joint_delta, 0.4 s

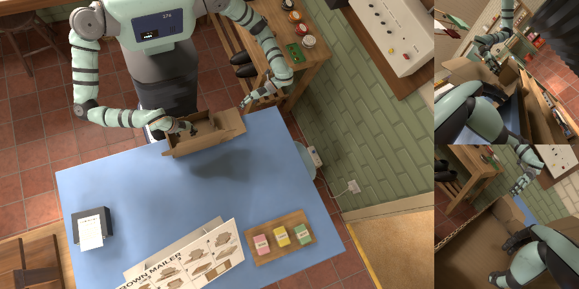R joints 44 31 -45 104 86 -82 -3, 424 -14 924, 11 -1 -99, 8 100 0, 40, tips 12 14 105, 17 65 105, 3 66 105. L joints 1 48 2 97 133 -93 -51, 360 312 891, 8 -37 -93, -19 91 -38, 71, tips 12 2 104, 18 -81 106, 4 -81 105. Torso joints 308. Base. Camera 869 -131 2031, -30 19 -93, 35 93 8

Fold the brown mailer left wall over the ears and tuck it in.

R464477497463463533448504t500497500i500502500m500501500 L500500500499501499500501t500500500i500500500m500500500 B500500500
